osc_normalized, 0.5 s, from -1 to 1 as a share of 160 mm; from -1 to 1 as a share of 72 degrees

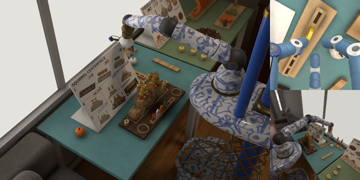R 702 -1 107, 12 7 -99, -1 -100 -7, 25, tips 0 -21 146, 18 10 147, -18 11 147. Base. Camera -210 1245 1320, 40 -60 -70, -83 -55 -1

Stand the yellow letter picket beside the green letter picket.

[-0.001, 0.047, -0.023, 0.000, 0.000, 0.000, 0.64, 0.000, 0.000, 0.000, 0.000, 0.000, 0.000, 0.000, 0.000, 0.000, 0.000, 0.000, 0.000]
